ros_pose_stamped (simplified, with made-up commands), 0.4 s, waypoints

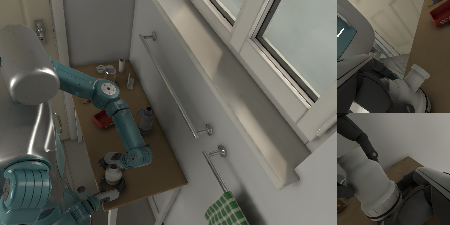R 337 -60 781, 36 88 -30, 92 -38 0, 51, tips 14 12 124, 21 78 125, 4 79 125. L 338 -50 860, 0 0 -100, 79 -62 0, 53, tips 22 -12 125, 20 -80 125, 2 -80 126. Base. Camera 184 -605 1949, 34 56 -76, 93 -31 19
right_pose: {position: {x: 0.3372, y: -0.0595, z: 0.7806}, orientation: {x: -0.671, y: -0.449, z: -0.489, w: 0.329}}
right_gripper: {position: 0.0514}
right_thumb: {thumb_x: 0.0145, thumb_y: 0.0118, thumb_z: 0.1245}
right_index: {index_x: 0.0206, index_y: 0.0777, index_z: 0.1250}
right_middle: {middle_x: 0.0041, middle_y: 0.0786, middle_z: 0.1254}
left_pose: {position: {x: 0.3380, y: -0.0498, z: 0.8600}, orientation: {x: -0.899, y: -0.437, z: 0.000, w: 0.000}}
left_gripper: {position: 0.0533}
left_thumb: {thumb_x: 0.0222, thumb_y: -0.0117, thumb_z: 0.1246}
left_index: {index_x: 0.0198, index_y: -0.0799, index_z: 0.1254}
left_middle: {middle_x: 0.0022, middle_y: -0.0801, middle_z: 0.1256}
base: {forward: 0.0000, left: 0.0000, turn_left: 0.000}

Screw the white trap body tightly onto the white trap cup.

right_pose: {position: {x: 0.3373, y: -0.0591, z: 0.7796}, orientation: {x: -0.669, y: -0.453, z: -0.487, w: 0.331}}
right_gripper: {position: 0.0365}
right_thumb: {thumb_x: 0.0149, thumb_y: 0.0529, thumb_z: 0.1126}
right_index: {index_x: 0.0201, index_y: 0.0524, index_z: 0.1188}
right_middle: {middle_x: 0.0047, middle_y: 0.0668, middle_z: 0.1229}
left_pose: {position: {x: 0.3381, y: -0.0502, z: 0.8626}, orientation: {x: -0.901, y: -0.434, z: 0.000, w: 0.000}}
left_gripper: {position: 0.0761}
left_thumb: {thumb_x: 0.0170, thumb_y: -0.0002, thumb_z: 0.1247}
left_index: {index_x: 0.0204, index_y: -0.0938, index_z: 0.1253}
left_middle: {middle_x: 0.0034, middle_y: -0.0925, middle_z: 0.1256}
